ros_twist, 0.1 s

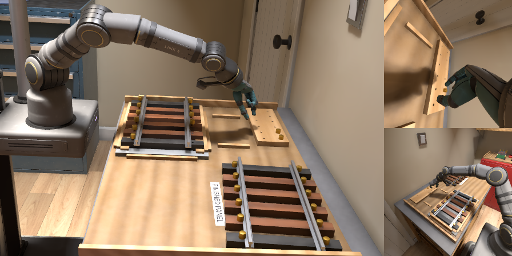R 655 -88 91, 35 -27 -90, 62 79 0, 16, tips 13 20 104, 13 59 105, 6 37 62. Base. Camera 421 -1274 578, 5 91 -41, 100 -3 6

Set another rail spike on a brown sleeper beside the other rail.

twist: {linear: {x: 0.189, y: 0.008, z: -0.030}, angular: {x: 0.00, y: 0.00, z: -0.68}}
gripper: {position: 0.016}
thumb: {thumb_x: 0.000, thumb_y: 0.000, thumb_z: 0.000}
index: {index_x: 0.000, index_y: 0.000, index_z: 0.000}
middle: {middle_x: 0.000, middle_y: 0.000, middle_z: 0.000}
cmd_vel: {linear: {x: 0.000, y: 0.000}, angular: {z: 0.00}}
